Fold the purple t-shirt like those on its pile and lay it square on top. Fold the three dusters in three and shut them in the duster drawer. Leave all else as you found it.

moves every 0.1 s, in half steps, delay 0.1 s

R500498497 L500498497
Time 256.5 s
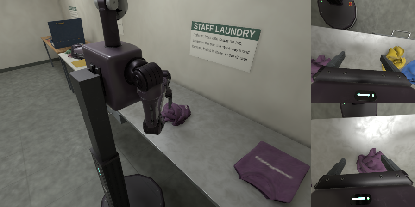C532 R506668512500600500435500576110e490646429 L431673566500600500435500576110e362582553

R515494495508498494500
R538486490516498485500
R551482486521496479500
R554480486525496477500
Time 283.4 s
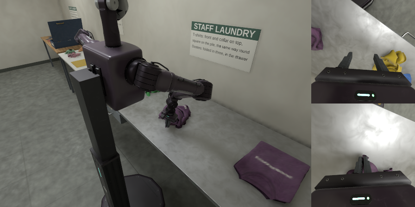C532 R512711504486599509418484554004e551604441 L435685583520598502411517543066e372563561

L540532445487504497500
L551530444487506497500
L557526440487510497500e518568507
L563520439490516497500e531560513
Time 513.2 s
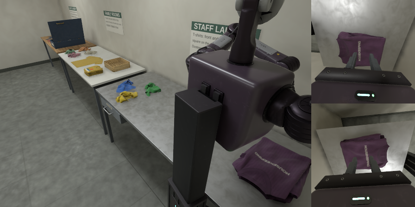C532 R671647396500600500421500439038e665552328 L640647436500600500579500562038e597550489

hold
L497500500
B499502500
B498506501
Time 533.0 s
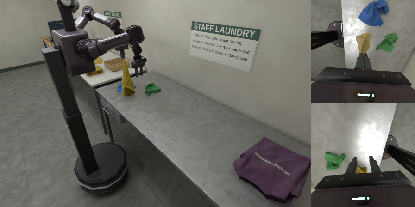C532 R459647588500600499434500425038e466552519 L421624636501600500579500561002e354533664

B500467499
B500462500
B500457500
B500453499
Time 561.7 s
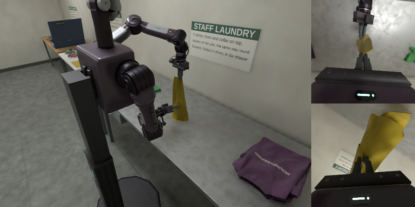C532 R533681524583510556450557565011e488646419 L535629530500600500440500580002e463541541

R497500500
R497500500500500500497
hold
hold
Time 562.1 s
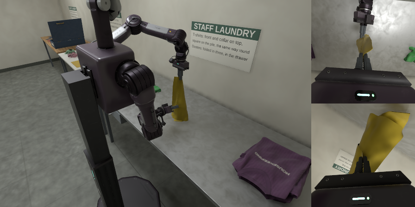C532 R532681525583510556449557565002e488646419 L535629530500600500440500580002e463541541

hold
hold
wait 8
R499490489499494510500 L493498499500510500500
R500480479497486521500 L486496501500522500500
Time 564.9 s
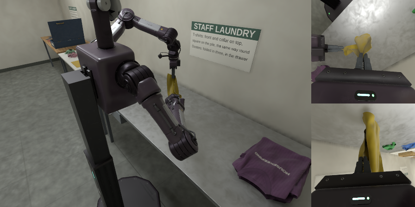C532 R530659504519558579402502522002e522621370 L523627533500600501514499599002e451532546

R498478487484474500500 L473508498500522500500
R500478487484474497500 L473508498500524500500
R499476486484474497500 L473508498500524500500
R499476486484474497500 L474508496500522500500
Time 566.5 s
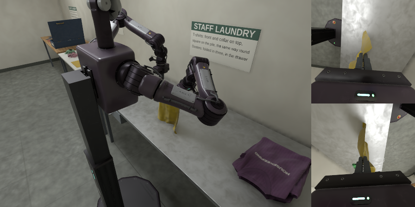C532 R532640490478588543414503449002e548596390 L503636531500600500573500568002e439532553

R501486490491486498500e516456519 L483504498500512500500e498512509
hold
R497498497
hold
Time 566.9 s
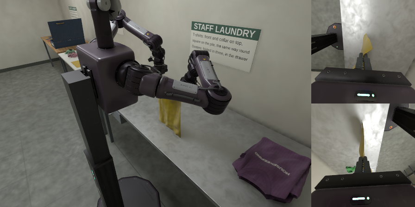C532 R532637488475591534420500440002e551587393 L500637531500600500580500560002e437533555

hold
hold
hold
hold
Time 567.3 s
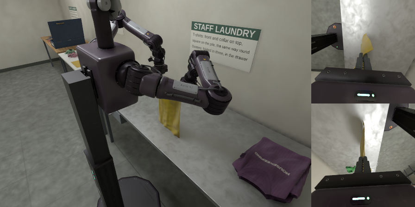C532 R532637488474591534420500440002e551587393 L500637531500600500580500561002e437533555

hold
hold
hold
hold
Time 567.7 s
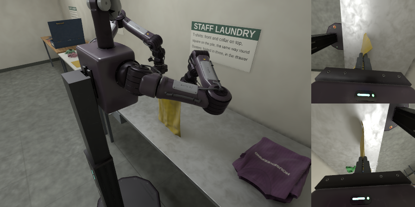C532 R532637488475591534420500440002e551587393 L500637531500600500580500561002e437533555

hold
hold
hold
hold
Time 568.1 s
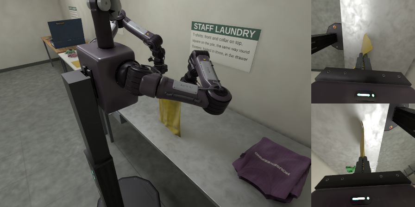C532 R532637488475591534420500440002e551587393 L500637531500600500580500561002e437533555

hold
hold
hold
hold
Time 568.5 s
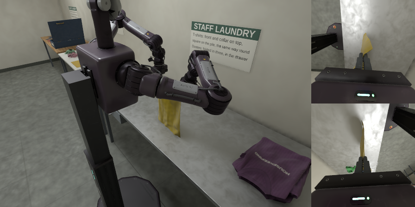C532 R532637488475591534420500440002e551588393 L500637531500600500580500561002e437533555

hold
hold
hold
hold
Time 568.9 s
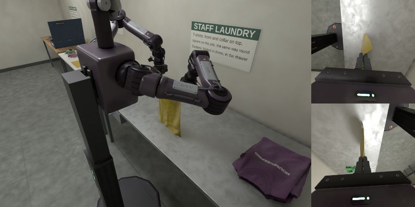C532 R532637488475591534420500440002e551587393 L500637531500600500580500561002e437533555

hold
hold
hold
R479496485496500505500e501490498 L476496485496500505500
R461494469492500509500e502478489 L457494471492500509500
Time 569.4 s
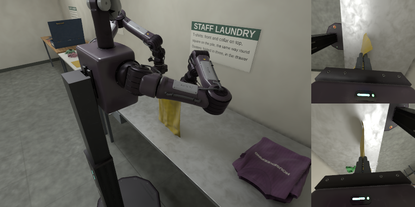C532 R532637488475591534420500440002e551587393 L500637531500600500580500561002e437533555

R453494462492500509500e502474486 L451492465491502511500
R452494464492500509500e500480487 L449492464491502511500
R453494462491500511500e501478490 L451494465492500512500
R455494464490500512500e499478486 L452496467492500512500
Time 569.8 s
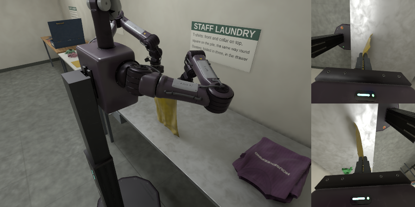C532 R523636481468590529420491440002e551583389 L490635524493600494580509560002e434532556

R456492465491500511500e499476486 L452494467491500511500
R455494464491500511500e497480485 L452492467491500511500
R450496463492498512500e499478483 L449496464490500512500
R447498460491498513500e494476482 L447498460490500512500
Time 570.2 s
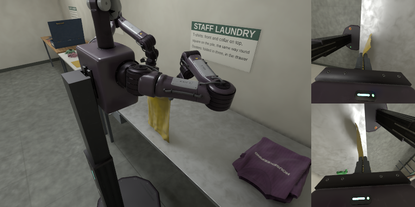C532 R514635473461589523421481441002e550578385 L480634517484598489578519559002e431533557

R446498459490500512500e495480485 L446498459490500512500
R446498459491500511500e495492485 L446500459491500511500
R447498460491500513500e493502483 L446500459491500513500
R447498460491500513500 L446500459491500513500
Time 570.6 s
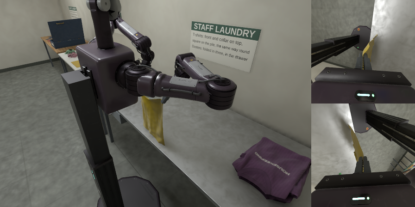C532 R502634464453587517424470443002e549574380 L469634508476595482576530557002e428534559

R446500459490500512500 L446500459490500512500
R450504463491500511500 L450502463491500511500
R468524475 L470522477495500506500
R488544490 L488546492
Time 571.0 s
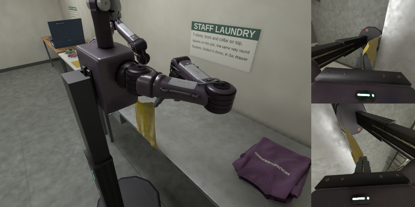C532 R491635456445583511427459445002e547575376 L457635500467591476573541555002e427537561

R498554499499500502500 L498556499e533524502
R502556501 L502556501e533524502
R500556500 L499556502500500500500e531528503
R497556497 L496556499e529534504
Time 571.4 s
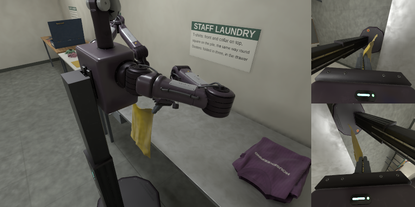C532 R490646455444582510428457446002e547580377 L456646499466591475572542554002e434543562

R496554499 L496554499e523550510
R500554500 L500552500e519554511
R511550509 L509550508
R520546517 L520548517
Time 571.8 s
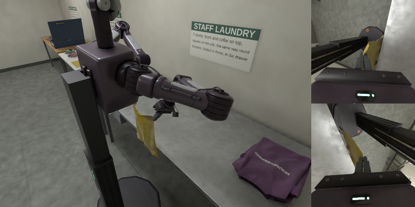C532 R490658455444582510428457446002e547584378 L456658499466591475572542555002e440553563

R526544519 L524544521e516538500
R526544519 L524544521e510546503
R524542521 L524544521
R524542521 L524542521
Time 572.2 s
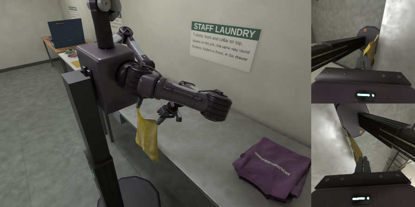C532 R496669459444582510428457446002e548589383 L462669503466590475572543555002e443561564

R529542525 L530540523e515538497
R536540528 L536538528e513542498
R539538531 L536540531e521528491
R538538530 L538540530
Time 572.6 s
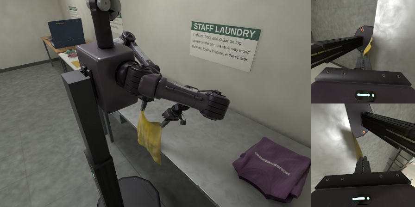C532 R503678464444582510428457446002e549592389 L469678509466590475572543555002e446569563

R538538530 L539538531
R538538530 L538538530e519540487
R536538531 L538538530e520542486
R538536533501500498500 L536538531
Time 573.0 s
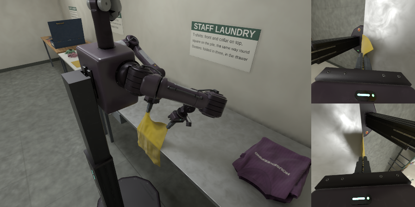C532 R513688472444582510428457446002e550596400 L479688516466590474572543555002e452577559

R541530532503500497500 L539530534501500498500
R544522535503500497500 L545522536504500495500
R547520538504500495500 L547522535504500495500e521526479
R547520538 L545522536504500495500e524528476
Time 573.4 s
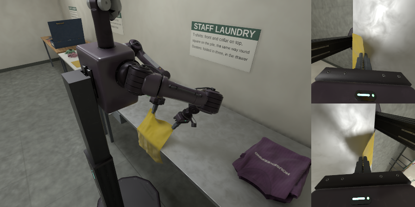C532 R521694479445583511427459445002e549598407 L488694523467591475573541555002e457580556

R545520536502500494500 L544522538e527524468
R545520536502500494500 L547520538502500494500
R545522536503500497500 L545520536502500494500e530530465
R547520538504500495500 L547520538504500495500e534536455
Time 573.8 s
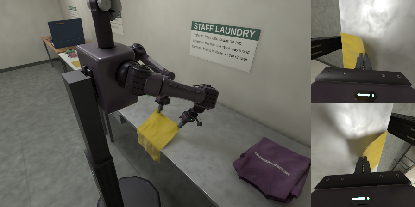C532 R534700488447584513426462444002e548599421 L500700532470593477574538556002e463587548

R545520536 L544522535
R542520534502502494500 L541520532504500495500
R524510521 L526510519
R505502504501500498500
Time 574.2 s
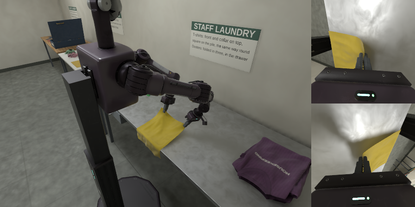C532 R543704495449585514425465444002e544601432 L509704539472594479575535556002e469593540

R497498497
hold
hold
hold
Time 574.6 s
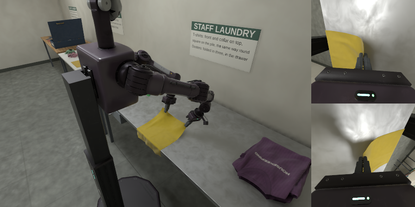C532 R544705496450585515425466443002e543601433 L510704540473594479575534557002e469593539

hold
R494496498 L493498499
hold
hold
